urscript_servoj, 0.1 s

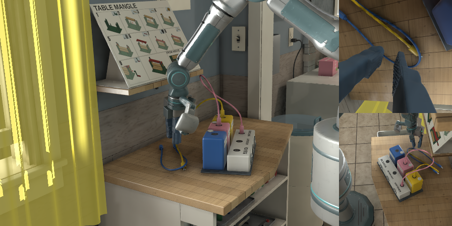R joints -19 45 98 -22 32 -27, 619 147 100, 18 -15 -97, -87 43 -22, 22. Torso joints 254. Base. Camera -259 1395 596, 57 -78 -25, -82 -58 -4
servoj([-0.3238, 0.7836, 1.7125, -0.3785, 0.5516, -0.4663])
rq_move(193)
set_torso([0.254])
set_base([0.000, 0.000, 0.0000])

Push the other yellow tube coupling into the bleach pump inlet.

servoj([-0.3503, 0.8297, 1.7153, -0.6096, 0.4775, -0.4072])
set_base([0.000, 0.000, -0.0001])
